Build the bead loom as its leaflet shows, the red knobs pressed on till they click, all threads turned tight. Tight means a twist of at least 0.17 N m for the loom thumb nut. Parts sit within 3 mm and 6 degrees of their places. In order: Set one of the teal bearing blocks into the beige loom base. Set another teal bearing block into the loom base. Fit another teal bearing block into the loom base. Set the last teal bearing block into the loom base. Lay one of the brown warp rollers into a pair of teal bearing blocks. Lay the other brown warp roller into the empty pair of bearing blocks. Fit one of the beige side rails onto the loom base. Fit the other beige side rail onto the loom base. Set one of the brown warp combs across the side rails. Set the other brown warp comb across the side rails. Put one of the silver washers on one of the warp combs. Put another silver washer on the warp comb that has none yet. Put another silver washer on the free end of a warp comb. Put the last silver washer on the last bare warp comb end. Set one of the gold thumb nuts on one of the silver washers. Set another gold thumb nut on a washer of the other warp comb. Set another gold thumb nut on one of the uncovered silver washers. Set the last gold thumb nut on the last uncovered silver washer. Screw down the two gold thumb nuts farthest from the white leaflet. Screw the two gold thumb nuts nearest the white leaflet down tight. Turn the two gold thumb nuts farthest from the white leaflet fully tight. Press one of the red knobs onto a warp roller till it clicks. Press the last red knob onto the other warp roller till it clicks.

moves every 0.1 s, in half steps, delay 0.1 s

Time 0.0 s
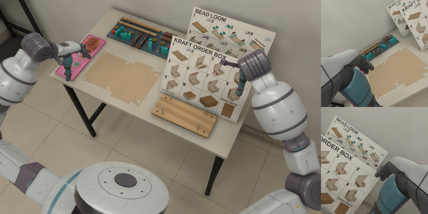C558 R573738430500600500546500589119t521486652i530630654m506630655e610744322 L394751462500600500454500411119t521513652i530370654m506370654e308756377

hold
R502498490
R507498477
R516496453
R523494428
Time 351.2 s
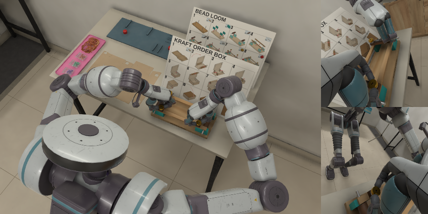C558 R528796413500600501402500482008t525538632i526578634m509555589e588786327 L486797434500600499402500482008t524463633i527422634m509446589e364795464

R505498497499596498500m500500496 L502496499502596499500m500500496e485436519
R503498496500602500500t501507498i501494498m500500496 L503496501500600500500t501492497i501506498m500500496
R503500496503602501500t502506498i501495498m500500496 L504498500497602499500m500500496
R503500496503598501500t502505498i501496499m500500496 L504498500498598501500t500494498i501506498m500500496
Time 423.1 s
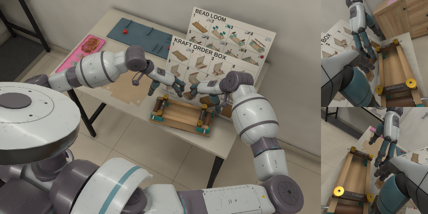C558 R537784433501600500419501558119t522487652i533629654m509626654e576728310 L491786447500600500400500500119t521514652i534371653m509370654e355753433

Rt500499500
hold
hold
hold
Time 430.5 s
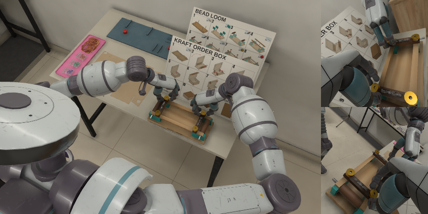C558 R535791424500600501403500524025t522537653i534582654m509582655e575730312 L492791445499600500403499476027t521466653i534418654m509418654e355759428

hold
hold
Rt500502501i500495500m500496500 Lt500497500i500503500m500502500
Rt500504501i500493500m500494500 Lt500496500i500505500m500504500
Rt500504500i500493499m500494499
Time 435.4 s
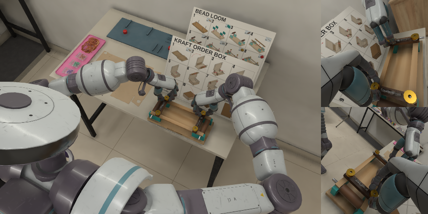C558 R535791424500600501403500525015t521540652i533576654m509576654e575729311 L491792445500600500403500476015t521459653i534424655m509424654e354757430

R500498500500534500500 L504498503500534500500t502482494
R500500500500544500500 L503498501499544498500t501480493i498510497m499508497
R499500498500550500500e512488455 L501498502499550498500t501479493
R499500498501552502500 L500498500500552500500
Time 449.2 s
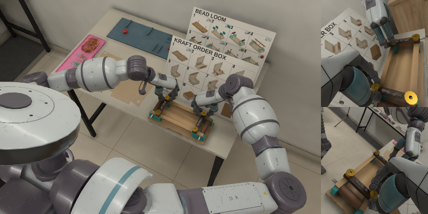C558 R535791423500600501404500526020t521536653i534576655m509576654e577725311 L493791446500600500402500478017t521462654i534424655m509425655e353751435

Rt501514497i499495498m500496498 Lt502485495i499508497m500505497
R500500500500502500500t501509498i499496499m500497499 Lm500506497
R500500500500512500500t501510497i499495498 L500498500500512500500
R500500500500526500500t501512496i499494498m499496498 L500498500500528500500t501486496
R500500500500540500500t501513496i499493498m500495498 L501498502500540500500
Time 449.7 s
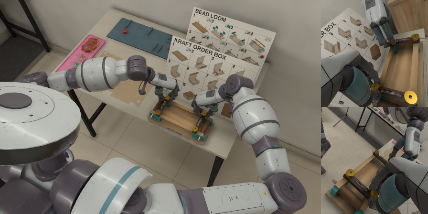C558 R535791423500600501404500529017t522539653i533576655m509576654e578725310 L492792446500600500402500481015t522460653i534425655m509425654e353750435

R499498498503548501500t502514496i499492498m500494498 L501498502500546500500
R499498498503550501500 L500498500500550500500t501485495i498509497
R499500498500550500500 L500498500500550500500t501483494i498510497m499507497
R500500500500550500500t504516495i499492497m499492496e508484464 L501498502500550500500t501482494
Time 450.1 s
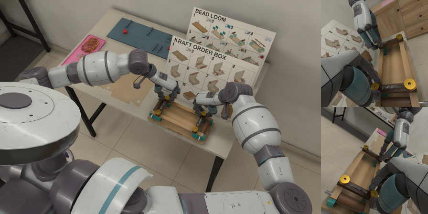C558 R535791423501600501418500557015t520540652i534575654m509576654e579724302 L492792446500600501401500512015t522460653i534424655m509425654e355746438

R498500501502548499500t504516496m499492497 L501498502500548500500
R499498498503546501500 L502498499500546500500t501481494i498511496
R499500498501544502500t505516496 L502498499498544501500t501480494i498512496m500508497
R499500498500542500500t506517495i498493498 L502496499498542501500
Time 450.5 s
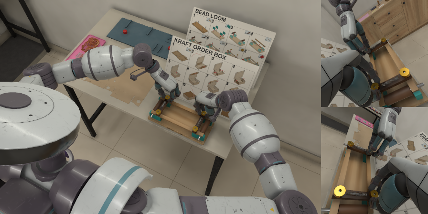C558 R535791423501600501442500581014t519540652i534574654m508575654e580722295 L493792446501600501410500544014t522460653i534425655m508426654e360743440

R497500499500538500500t507518494i498492497m500491496 L502496499500538500500
R497500499500526500500t507520494i497491497 L500498500500526500500
Rt506517495i498492497m500493497 L500498500501512502500t499483494i498509497m500506497
R498500501502496499500t502507498i499497499m500497499 L502498499501496502500t499493498i499504499m500503499
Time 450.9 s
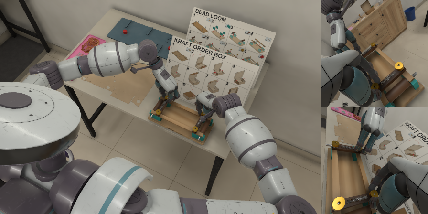C558 R535791423501600500464500593014t519540652i534574654m509575653e580722292 L493792446501600500425501566014t523460653i534425654m508426654e366742442

R498500501502484499500t499500500i501500500m500501500 L501498497500484500500t500501500i500499500m500500499
R500500500500464500500t500499500 L499498498500464500500m500499500
R500500500500444500500i500501500m500501500 L497498499500446500500t500500499i500499500m500499500
R500500500500430500500t500499500m500501500 L497500499500430500500t500500499i500499500m500499500
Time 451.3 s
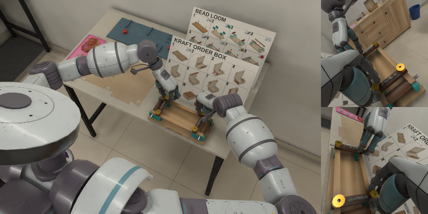C558 R535791423501600501458499591017t518539653i535575654m508576654e580722293 L493792446500600500420500561017t523462653i534424655m508426654e364742441

R501500502500424500500t500499500i499502500m500502500 L497502499500422500500t500501500i500498500m500498500
R501500502498420501500t500497500i500504500m500504500e492508566 L499502498500420500500t500504501i500495500m500494500
R501498502497418499500i500503500 L499502498500418500500m500494500
R501498502497434499500i500503500m500502500 L500502500502434499500t499502500i499497500
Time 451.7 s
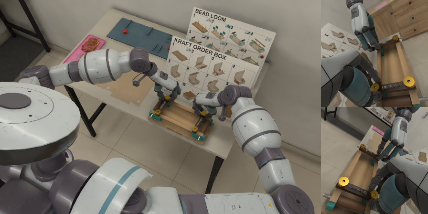C558 R535791423501600502420499560020t519537653i534577654m508578654e579723302 L493791446499600500401499516021t523464653i534422655m508423654e355746438

R501498502498464501500t501499500 L500500500502464499500t499500500m501499500
Rt502500500i499502500
Rm500501500
hold
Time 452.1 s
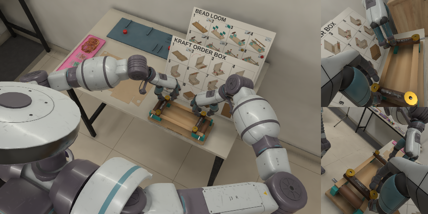C558 R535791423500600502404499527026t520535653i534581654m509581654e578724311 L493791446500600500402500479027t522466653i534418655m509418654e354750435

Rt501503500i500497500m501498500 Lt500496500i500504500m500503500
Rt501504500i500496500m501496500 Lt500494500i500505500m500504500
Ri500496500 Lt500494500i500505500m500504500
Rt500498500i500496500m500496500 Lt500499500i500505500m500504501
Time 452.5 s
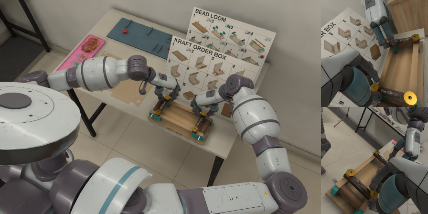C558 R535791423500600501404500527022t521537653i533579654m509579654e578724311 L493792446500600500402500479021t522463654i534421655m509421654e354750435

Ri500496500m500496500 Lm500504500
Rt500499500i500501500m500501500 Lt500494498i500502499m500501499
Rt501509499i499497499m499498499 Lt501484495i499505497m499505497
Rt502519495i499493497m499493497 Lt502476492i498510496m499509496
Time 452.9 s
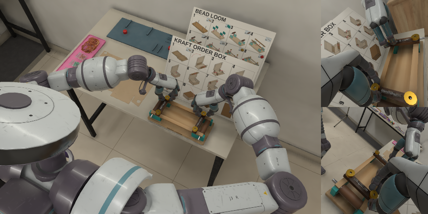C558 R535790423500600501404500527021t521536653i534577655m509577654e578724311 L493792446500600500402500479017t522462653i534425655m509423654e354750435

Rt503524493i498489497m499490496 Lt502474492i498511497m499510496
Rt502521493i498489497 Li498511497
R498500501500508500500t502522493i498489496m500490496 L501498502500508500500t503476492
R500500500500522500500 L502498504499522498500i498511496
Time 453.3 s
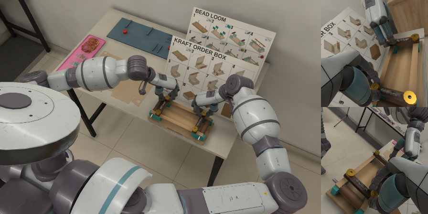C558 R535791423500600501404500527015t521540652i533575654m509575653e578724311 L492792445499600500402500479014t521459653i534425654m508425654e354750435

R500500500500536500500 L502498504499536498500
R500500500500546500500m499490496 L504498503500546500500
R499500498500550500500e511486456 L503498501500550500500
R500500500502552499500 L503498501499550498500
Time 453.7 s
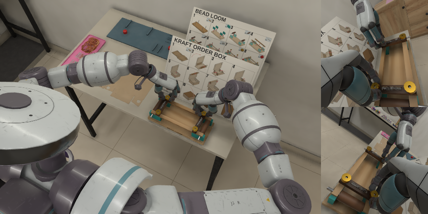C558 R535791423501600500414500552014t518540652i533574654m509576654e579724305 L493792446499600501400499506014t524459653i534424655m508425653e354746438

R500500500502550499500 L500498500499550498500
R499500498501548502500 L500498500500550500500t499477492i498513496
R499500498501546502500t507520494i499492498m499490496 L500498500500548500500e533482514
R499500498500546500500t508522493i499491497m499489495 L502498499500544500500
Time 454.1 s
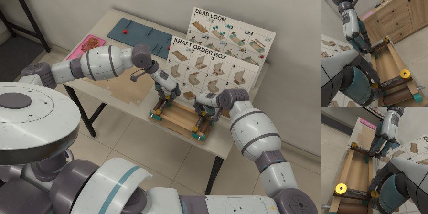C558 R535791423500600500437500578014t517540652i533573653m509576654e581721297 L493792446500600501408500540013t525458653i534425654m508425653e358743440

R498500501502544499500t509522493 L500498500500542500500t496478492
R497500499502540499500 L500498500500540500500
R497500499500530500500 L502498499500530500500
R497500499500516500500 L502498499499516503500
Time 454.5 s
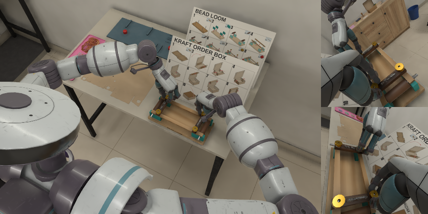C558 R535791423501600500462500593013t517541652i534573654m508574653e581721293 L493792446501600500423501564012t525458653i534426654m508425654e365741442

R498500501500500500500t505511497i499495498m500495498 L500498500499500503500t497489496i499505498m500504498
R498500501500488500500t499500500i500499500m500500501 L501498497501488502500t500499500i500501500m500501500
R498500501500480500500t500499500i500501500m500501500 L499498498500480500500t500501500i500499500m500499500
R498500501500478500500 L499498498500478500500
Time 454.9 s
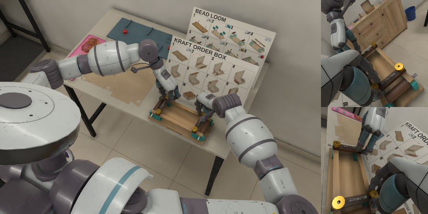C558 R535791423501600500461500592016t517539653i535574654m508575654e581721292 L493792446500600501422500563015t525460654i534425655m508425654e366741443

R500500500500476500500t501500500i500501500m500501500e504492512 L499500498500478500500i500499500m500499500
R500500500500476500500i500501500m500501500 L500500500500478500500t500500499i500499500m500499500
R500500500500476500500t500497500i500504500m500504500 L500500500500476500500t500504500i500494500m500495500
R500500500500478500500t499497499m500504499 L500498500500476500500t498505500m501494500e478498498
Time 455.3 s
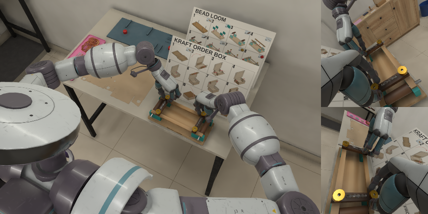C558 R535791423501600501446500584019t518537653i535576654m508577654e581720295 L493792446500600500413500550019t525462653i534423655m508422654e362742442

R500500500500466500500i500502500m500502500 L498500501500464500500t497504500m501496500
R500500500500444500500t501499500i500502500m500501500 L498502501500444500500t497501500m501499500
R503502501498426501500t503500501i499502501m501501501 L499504498500428500500
R502500504498420501500t503500501 L499502498500420500500
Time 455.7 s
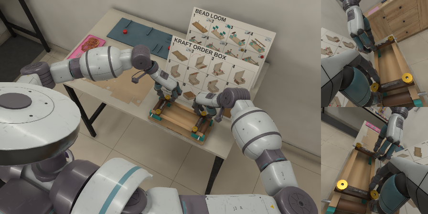C558 R535791423501600501428500569024t517535652i535579654m508580653e581721299 L493791446499600500404499527028t522466653i534418655m509418654e357742441

R502498504500426500500t503500501m501501501 L500500500502426499500
R501498502499456498500i500501500e492500545 L499500498502454499500
R500500500497484499500m500501500
L500498500
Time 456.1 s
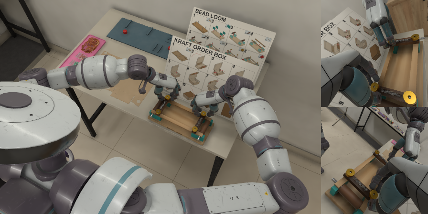C558 R535791423500600502404500528026t521535653i534581655m509581654e578723310 L493792446500600500402500479027t522466653i534418655m509418654e353747437

hold
hold
Rt500501500i500499500 Lt500499500i500501500
Rt500505500i500495500m500496500 Lt500495500i500504500m500503501
Rt500506500 Lt500495500i500505500m500504501
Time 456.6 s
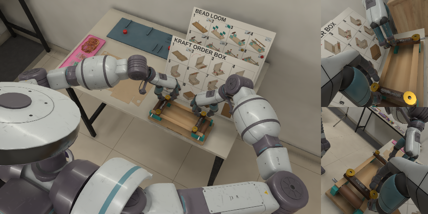C558 R535791423500600501404500528027t521535653i534582655m509582654e578723311 L493791446500600500402500479027t522466653i534418655m509418654e353747437

Rt500505500i500494500m500496500 Lt500495500i500505500m500505500
Rt500500499i500495500m500495500 Lt500495500i500505500m500506500
Rt500503499i499499499m499500500 Lt500494498i499503499m500503498
Rt501514496i499495498m500497498 Lt501485495i498507498m500507497
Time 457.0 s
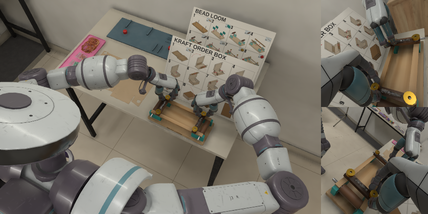C558 R535791423500600501404500528018t521537653i534576655m509576654e578723311 L493791446500600500402500479017t522461654i534424655m509422655e353747437

Rt503524493i498490496m500492496 Lt502476491i498511496m499511495
Rt503528490i498487495m500490495 Lt503475491i498512496m499512495
R499498498500510500500i498487496m499490496 L500500500500512500500t503475491i498513496m499513495
R498498496500526500500t503526491 L503500501500528500500
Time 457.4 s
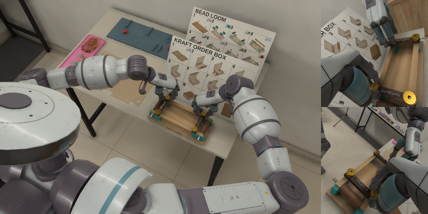C558 R535791423500600501404500528014t521541653i534575654m509575653e578723311 L493792446500600500402500480014t521459653i534425654m509424654e353747437

R498498496500540500500 L503498501500540500500t503475491m500512495
R499498498502548499500 L503498501500546500500
R499500498502552499500 L500498500499550498500
R497500499501552502500 L500498500499552498500
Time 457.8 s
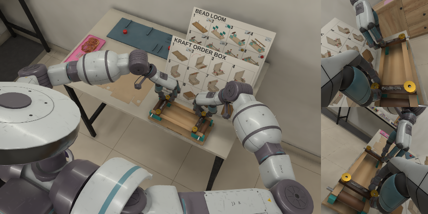C558 R535791423501600500416501554013t518542652i535574654m508576654e580722304 L493792446500600501400500508014t525459653i534425655m509425654e354744439

R497498499501550502500t508524492e508484464 L500498500500550500500
R498498501502548499500 L502498499500548500500t497475491m500509496
R498498501502546499500t511523492m500489495 L502498499500546500500
R498498501503544501500 L500498500498544501500t495476491
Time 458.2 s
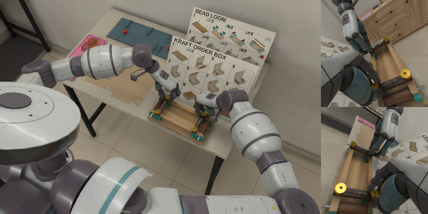C558 R535791422501600500439501579012t515542652i535574654m508575654e581719297 L493792446501600501409500542012t527458653i534425655m509425654e359741442

R498498501501536502500t512522493i497490496m500490496 L500498500498536501500
R498498501500524500500t513522493 L502498499500524500500t494477492i498511496
R498498501501516497500 L501498497500516500500
R498498501502514499500t513522493m499491496 L501498497500512500500t493477492m500508497
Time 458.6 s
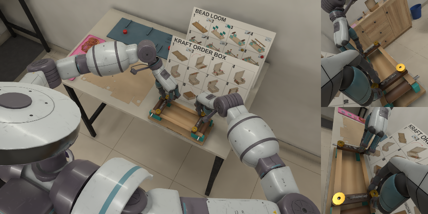C558 R535791422500600500458500591013t516542652i535574654m509575653e581719293 L493792446501600500420500561013t526459653i534426654m509426654e364740443

R498498501500514500500 L499498498501512502500
R498498501500512500500 L501498497501514502500t493478492i498509497m500507497
R498500501500510500500t512523492i497488496
Lt493479492
